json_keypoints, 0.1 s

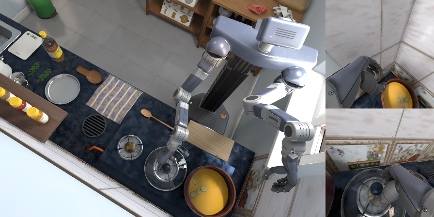R 707 -221 190, 31 34 -89, 74 -67 1, 56, tips 15 -2 125, 15 94 125, 6 44 74, -10 40 66, -22 39 60. L 656 152 575, 48 -31 -82, -46 -89 7, 35, tips 15 -22 124, 21 -71 126, 4 -72 125, -13 -72 122, -27 -74 109. Base. Camera 841 -283 1386, -35 -7 -93, -37 93 7
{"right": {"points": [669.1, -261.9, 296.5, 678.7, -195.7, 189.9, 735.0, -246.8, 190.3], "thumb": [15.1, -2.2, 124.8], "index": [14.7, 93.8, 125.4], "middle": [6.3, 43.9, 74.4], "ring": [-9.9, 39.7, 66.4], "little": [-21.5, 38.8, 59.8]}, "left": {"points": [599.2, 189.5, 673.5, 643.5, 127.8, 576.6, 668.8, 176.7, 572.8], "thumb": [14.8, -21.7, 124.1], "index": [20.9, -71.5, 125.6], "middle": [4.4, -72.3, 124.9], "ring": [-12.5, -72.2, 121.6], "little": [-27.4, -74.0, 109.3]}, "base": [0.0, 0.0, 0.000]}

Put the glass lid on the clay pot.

{"right": {"points": [669.2, -261.7, 275.6, 683.0, -198.8, 169.3, 731.0, -242.9, 169.3], "thumb": [15.1, 4.4, 124.6], "index": [14.4, 86.4, 125.8], "ring": [-9.9, 40.0, 65.6], "little": [-21.4, 38.9, 59.9]}, "left": {"points": [599.2, 189.5, 673.5, 643.7, 128.1, 576.6, 668.8, 176.6, 572.8], "thumb": [14.6, -21.8, 124.1], "index": [21.7, -72.0, 125.0], "ring": [-12.8, -72.5, 121.1], "little": [-27.5, -74.1, 109.3]}, "base": [-0.1, -0.2, 0.000]}
